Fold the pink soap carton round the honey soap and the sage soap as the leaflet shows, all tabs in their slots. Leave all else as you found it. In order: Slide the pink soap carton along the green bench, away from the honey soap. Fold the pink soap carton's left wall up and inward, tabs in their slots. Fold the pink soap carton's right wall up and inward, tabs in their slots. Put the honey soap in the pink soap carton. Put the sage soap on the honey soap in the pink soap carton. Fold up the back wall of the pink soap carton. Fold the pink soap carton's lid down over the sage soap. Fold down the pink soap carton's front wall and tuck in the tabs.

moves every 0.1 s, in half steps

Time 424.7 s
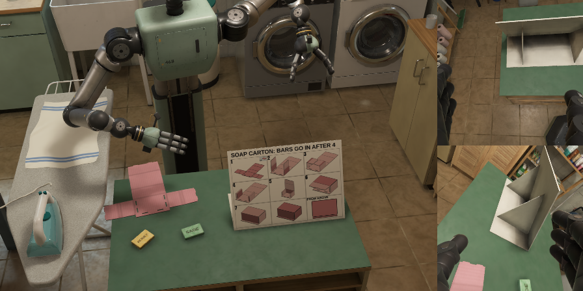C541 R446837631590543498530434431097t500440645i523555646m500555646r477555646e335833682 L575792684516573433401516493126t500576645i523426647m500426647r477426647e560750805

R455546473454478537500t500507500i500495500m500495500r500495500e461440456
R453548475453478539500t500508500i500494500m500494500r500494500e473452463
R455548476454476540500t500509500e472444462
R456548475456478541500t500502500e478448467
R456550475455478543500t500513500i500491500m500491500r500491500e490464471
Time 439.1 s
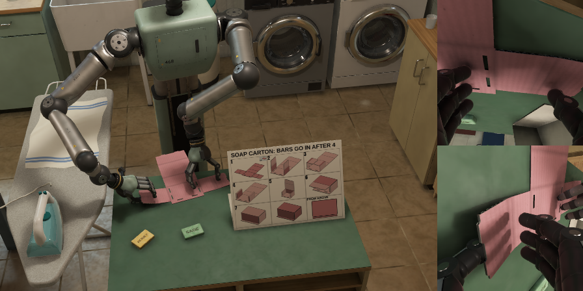C541 R412885617564572525568431525027t500474646i523519646m500519647r477519647e329805658 L467885635515586452594503535090t500554645i523448645m500447647r477447647e511775657

Rt500504499 L502514504i500499502
Rt500504499
Rt500504499
L502516504
Rt500503499 Li500499502
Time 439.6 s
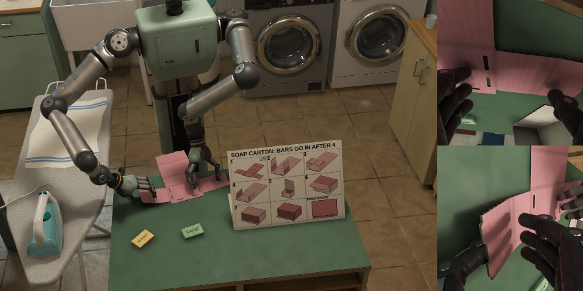C541 R412884617564572525568431525023t500479645i523519646m500519647r477519647e329805658 L467885635514586452594504535090t500554645i523448646m500447647r477447647e512775657

hold
Li500498503
Rt500501500m500499500
R509498505495502509500t500500501
R522498510490502525500t500504499i500498500m500497499r500498499 L502516504
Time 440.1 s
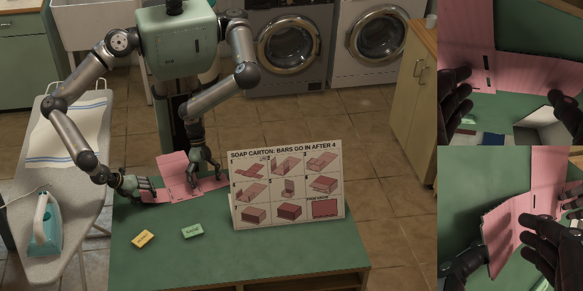C541 R413885618563574523570433526021t500480645i523519646m500519647r477519647e329805658 L467885636514587452594504535090t500554645i523448647m500447647r477447647e513775657

R531498515487502535500t500508497i500496499m500495498r500496499 Li500497502
R534498515487502538500t500513495i500494498m500493498r500493498
R526498513487502538500t500513495i500494498m500494498r500493498
R518496510485502537500t500511495i500494498m500494498r500494498e540498460 Li500497501
R513494506485502537500t500508497i500495499m500495499r500495499e545484451 Li500497501
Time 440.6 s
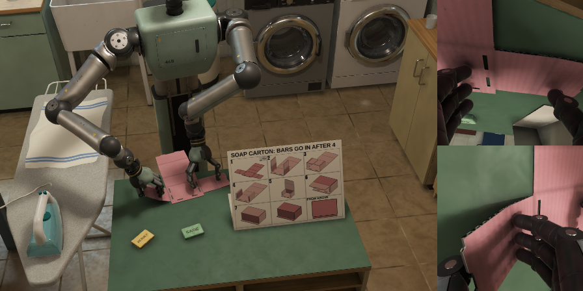C541 R419885620537592513587461530005t500489641i523513644m500512645r477512644e335805651 L468885636514587452594504535090t500554645i523448647m500447647r477447647e513775657

R511498506487500538500t500508497e554476443
R511500506487500538500e565478442 Li500496500
R511500506488500537500t500510496e572478443
R512500507489500535500i500497500r500498500e580462439
R512500507489500535500t500512495e591440435 Li500496501
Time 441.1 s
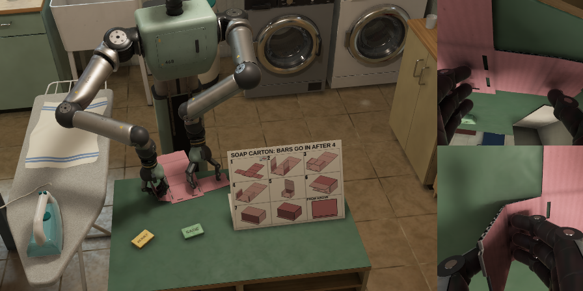C541 R420884621502600500595498533004t500488643i523510644m500510644r477509644e351797637 L468885636514586452594504535090t500554645i523447646m500447647r477447647e512775657

R511498506488500537500t500511496i500497500m500497500r500497500e606428437
R511500506489500535500m500497499e615430447
R505500504491500526500t500511495i500497499m500496499r500497499e593444465
R500500503496500515500t500512494i500497499 Li500496501
R499500502499500504500t500512495i500496499
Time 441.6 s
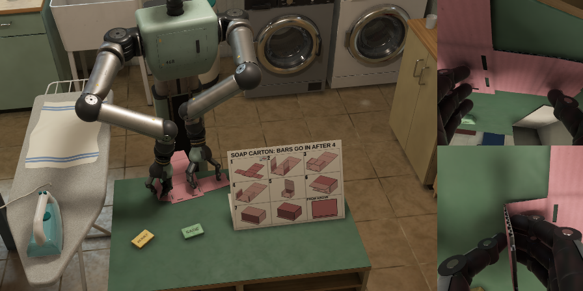C541 R421883621477597491592525531000t500489643i523509644m500507644r477507644e374782626 L468885636514587452594504535090t500554645i523446646m500447647r477447647e512775657

Rm500498500 L497514503
Li500497502
R503494503t500511495i500497500m500496499r500497499
R509482505501500498500m500495499e509470495
R512472507t500511495r500496499e513454493
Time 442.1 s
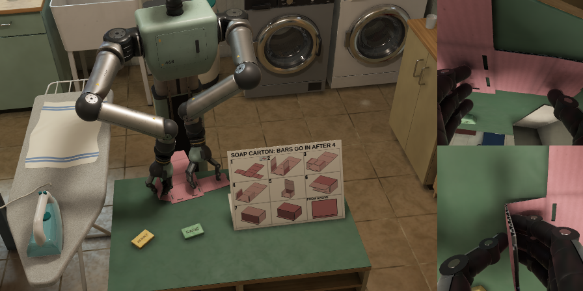C541 R422881621478597492592524531000t500491643i523507644m500507644r477507644e374779625 L468885636514587452594504535090t500554645i523447647m500447647r477447647e512775657

R515470507500500497500t500511495i500497499e512454494
R515474507501500496500i500496499m500494498r500495499e514460496 L500518503
R518474507502500494500t500509497i500496499e510460498 Li500496501e477516499
R515478504503500493500t500504499i500498499m500497499r500497499e503462500 L500516503
R504482501503500493500t500499500i500499499m500499499r500500499e486470501
